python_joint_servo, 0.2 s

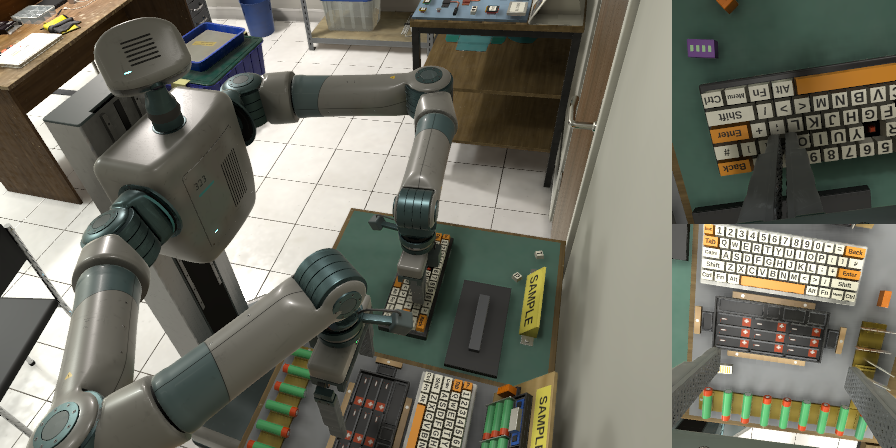R joints 107 55 -88 108 -76 102 52, 550 -324 216, 0 0 -100, 4 -100 0, 128. L joints 92 17 -95 101 90 -85 -93, 559 -2 45, 0 0 -100, -4 100 0, 5. Torso joints 606. Base. Camera 768 -665 972, -35 62 -70, 92 38 -13
right.servo_j([1.868, 0.962, -1.542, 1.887, -1.323, 1.773, 0.913])
right.gripper.move(0.128)
left.servo_j([1.602, 0.290, -1.654, 1.766, 1.579, -1.490, -1.627])
left.gripper.move(0.005)
torso.move(0.606)
base.move(0.000, 0.000, 0.000)

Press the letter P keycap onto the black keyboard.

right.servo_j([1.866, 0.960, -1.543, 1.880, -1.324, 1.773, 0.909])
left.servo_j([1.576, 0.289, -1.669, 1.759, 1.553, -1.474, -1.631])
left.gripper.move(0.008)
